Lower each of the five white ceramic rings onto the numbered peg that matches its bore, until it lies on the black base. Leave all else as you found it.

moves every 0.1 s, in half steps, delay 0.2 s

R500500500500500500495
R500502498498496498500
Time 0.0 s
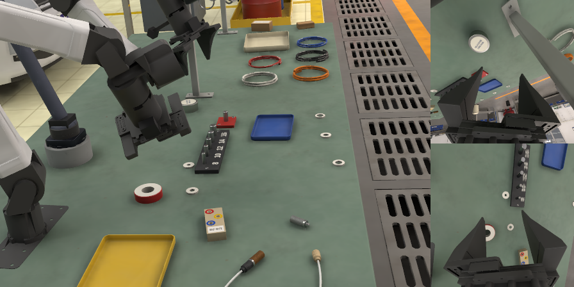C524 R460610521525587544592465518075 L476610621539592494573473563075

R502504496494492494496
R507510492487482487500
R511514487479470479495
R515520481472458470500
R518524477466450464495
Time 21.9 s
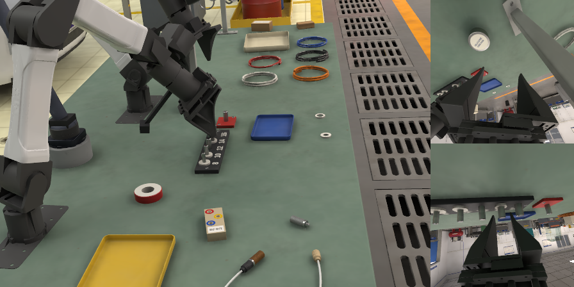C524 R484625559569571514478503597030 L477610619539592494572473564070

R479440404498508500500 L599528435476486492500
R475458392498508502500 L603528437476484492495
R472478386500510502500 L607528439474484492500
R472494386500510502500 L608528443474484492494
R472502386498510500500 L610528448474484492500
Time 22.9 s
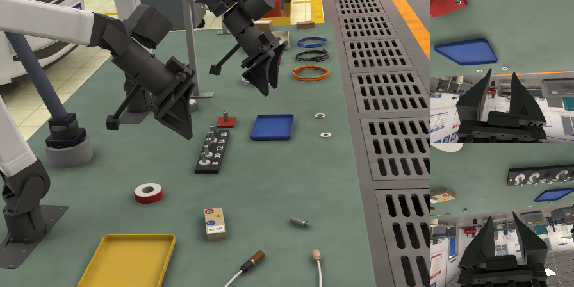C524 R474609512570571503492505600041 L525623592555579472552495585042

R483502431 L584522472
R489504457500504500500 L556516480
L529508490
hold
R500500500
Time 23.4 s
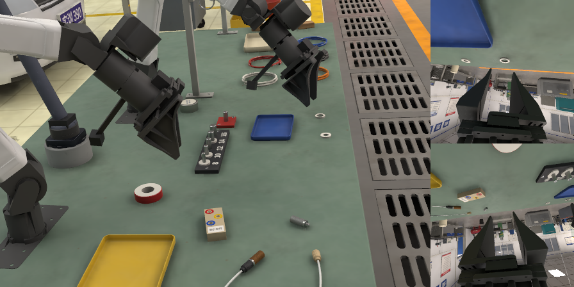C524 R470609496570571499497505600041 L544628586558575469548500588042

hold
L504508498
L510520495
L515528493
L516528495
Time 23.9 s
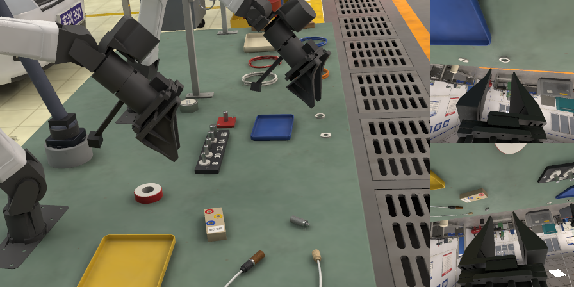C524 R470609495570571498497505600041 L546629585558575469548500588042

L514526495
L510522495
L508518497498498500494
L506512498
L504508498
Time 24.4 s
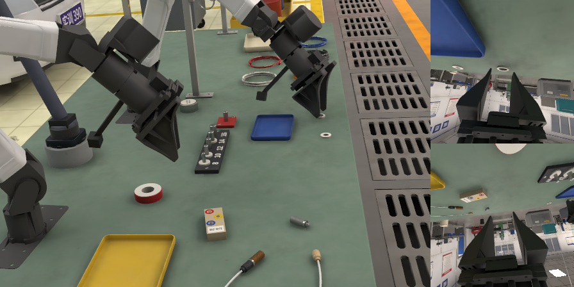C524 R470609495570571498497505600041 L549635584558575469547500588036

hold
L500504500500500500478
hold
hold
hold
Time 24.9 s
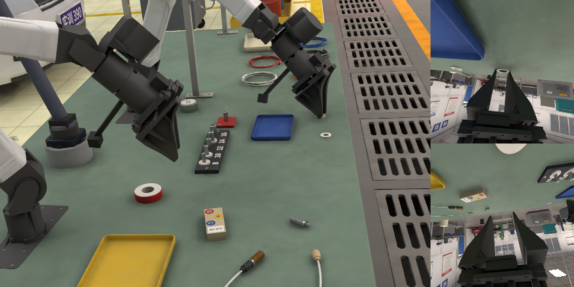C524 R470609495570571498497505600041 L549635584559575468547500588022

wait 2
L496492498
L486476495
L463454489
L437438482
L412446474500498500500
L396464469
L386484468
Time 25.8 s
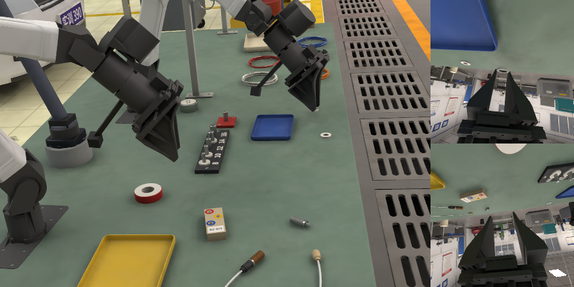C524 R470609495570571498497505600041 L541627581559574468547500588022

L386494468500498500500
L384500466
L388500466500496500500
L388500466
L388500468
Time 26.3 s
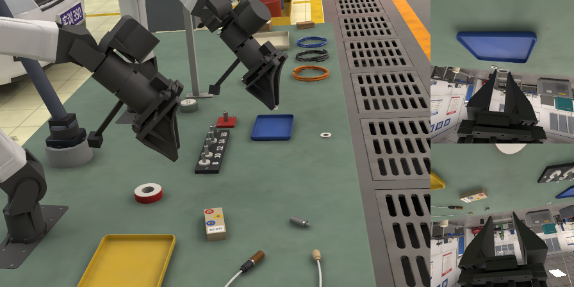C524 R470609495570571498497505600041 L515624573559575469546500589022

L390502470502498500500
L398504475
L417508480
L445508488500498500500
L470506494
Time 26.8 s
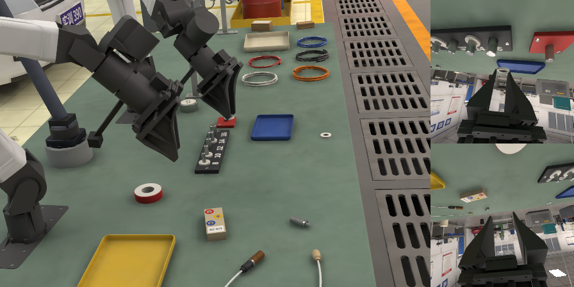C524 R470609495570571498497505600041 L490624566559575470545500589022

hold
L496502500
hold
hold
L498502502
L498504502
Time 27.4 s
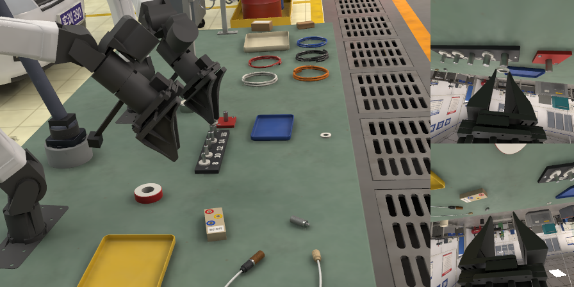C524 R470609495570571498497505600041 L485625564559575470544500590022

L498508502
L500510500
L502512500
L502512500
L500514502
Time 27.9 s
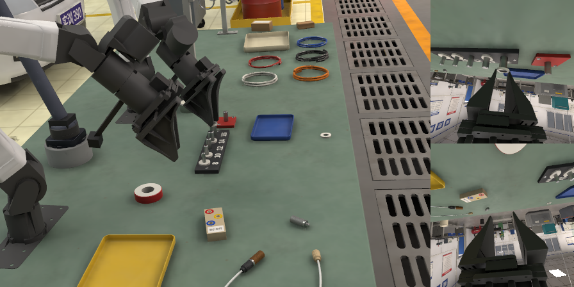C524 R470609495570571498497505600041 L485626565560575470544500590022

L498514502
L498516500
L500516502
L500514502
L498514502
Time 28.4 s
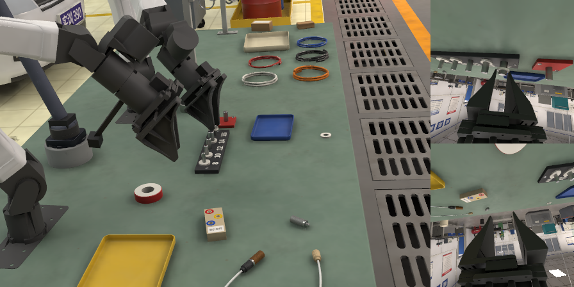C524 R470609495570571498497505600041 L485630565560575470544500590022

L500514502
L500514502
L498510502
hold
hold
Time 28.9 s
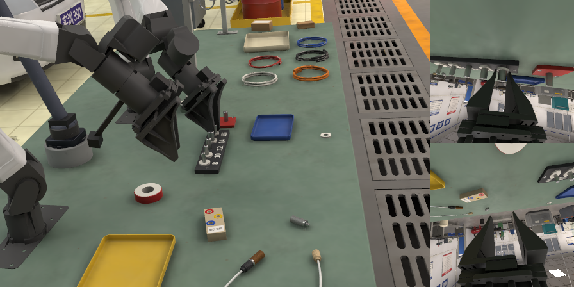C524 R470609495570571498497505600041 L485632564560574470544500590022

L500502502502500502500
hold
L498502502
L498502502500500500510
L498502502500500500508
hold
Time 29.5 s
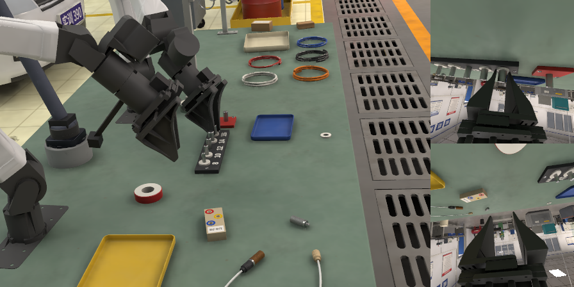C524 R470609495570571498497505600041 L485632564560575470544500590022

hold
L500500502
L506488500502500502500
L514474499
L542458495
L571454491502498504511
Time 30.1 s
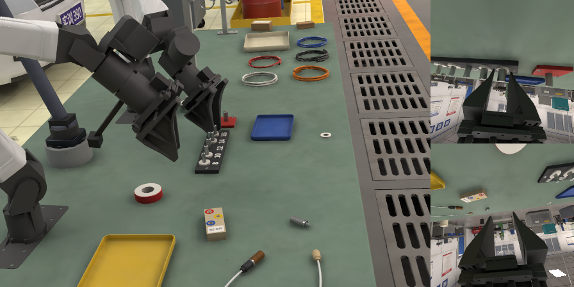C524 R470609495570571498497505600041 L486630564559575471544500590030

L599466487
L615482486502498504500
L623496487504498504500
L627502485504498506500
L628506483
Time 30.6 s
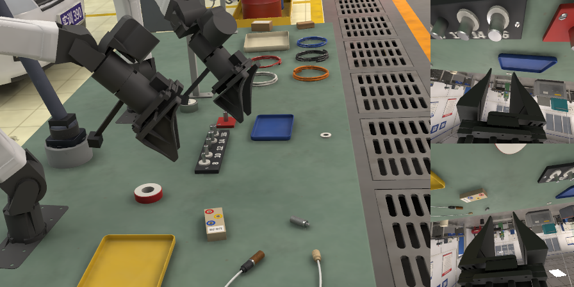C524 R470609495570571498497505600041 L505624562558577472543500590041

L625508485502498506500
L621518486502498506500
L611526488504498506500
L589530490
L561524492
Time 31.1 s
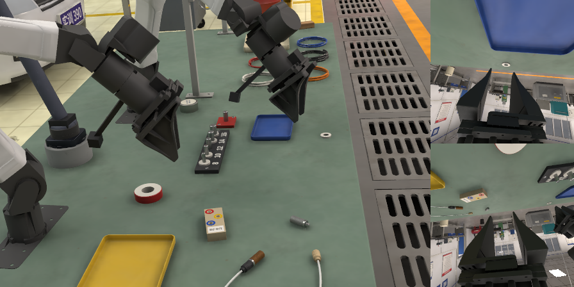C524 R470609495570571498497505600041 L537626557555579475541501591041

L532516496
L512508499500500502500
hold
hold
L504514498
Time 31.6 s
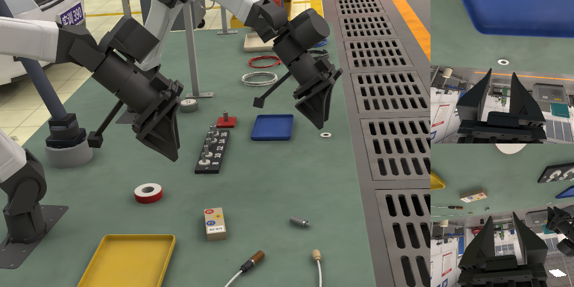C524 R470609495570571498497505600041 L545629557554580475541501591041

L508528495
L508532495
L508528497500500500494
L504520496
L502516496
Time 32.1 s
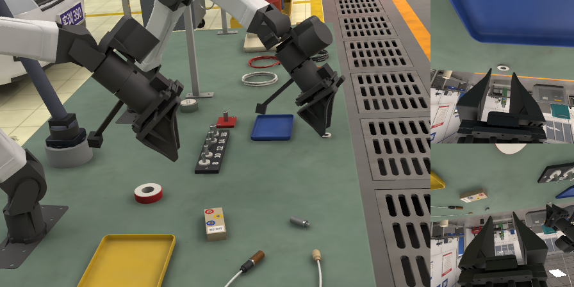C524 R470609495570571498497505600041 L547634556554580476540500591041

hold
L502508500500500500479
hold
L498506500
hold
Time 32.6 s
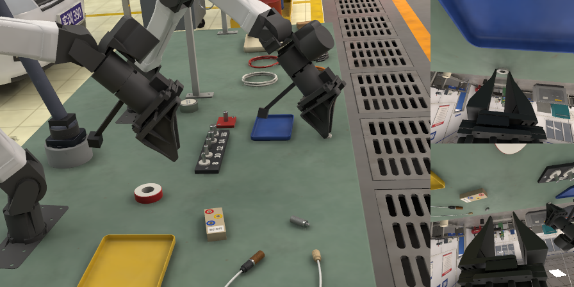C524 R470609495570571498497505600041 L547636555555580475541501591022

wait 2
L492494501
L482478501
L458456499
L434440493
L409448490500498500500
L393464488
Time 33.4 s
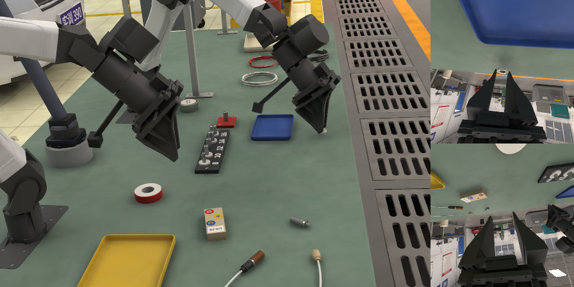C524 R470609495570571498497505600041 L542630555554580475541501591022

L384482490
L384492490502498500500
L385496488
L387498486500496500500
L387498486
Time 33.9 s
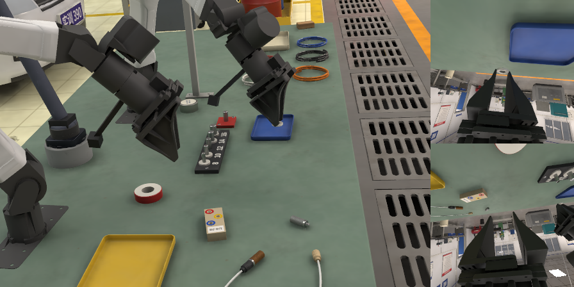C524 R470609495570571498497505600041 L515624552554581476540500592022

L387498486
L389500486500498498500
L395504489
L416506492
L444508496500498500500
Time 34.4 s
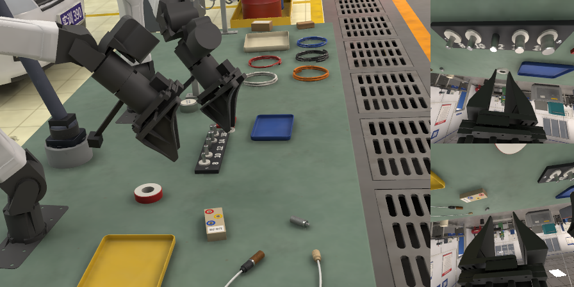C524 R470609495570571498497505600041 L489624548555580477538501592022

L472506498
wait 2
L500498502
hold
L502502502
L502506502
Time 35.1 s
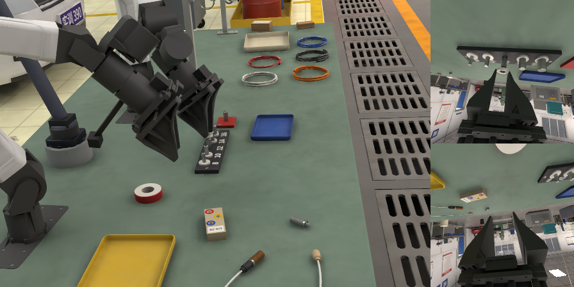C524 R470609495570571498497505600041 L482625547555580477538501593022

L502508500
L502510500
L500512500
L500514502
L500516502
L500514500
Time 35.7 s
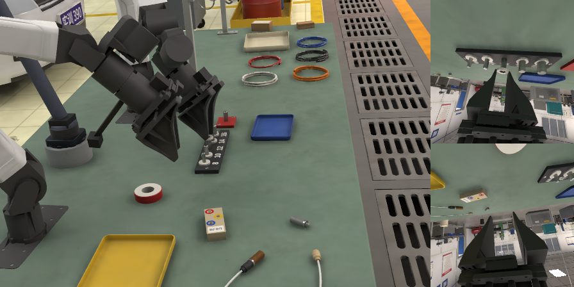C524 R470609495570571498497505600041 L482627547556580477537501593022

L500514500
L500514500
L498514500
L498514500
L498514500
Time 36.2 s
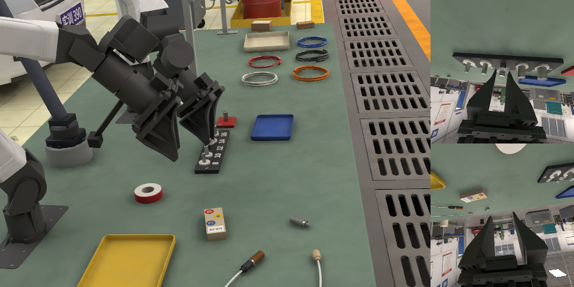C524 R470609495570571498497505600041 L482630547556580477537501593022

L500514500
L500510502
hold
hold
hold
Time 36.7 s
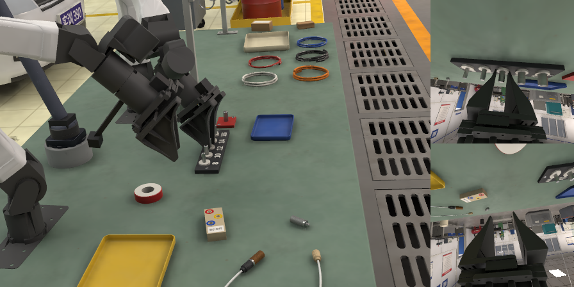C524 R470609495570571498497505600041 L482633547556580477537501593022

L498502500502500500510
L498502500502500500508
L500502502
hold
L498494502
L500482502
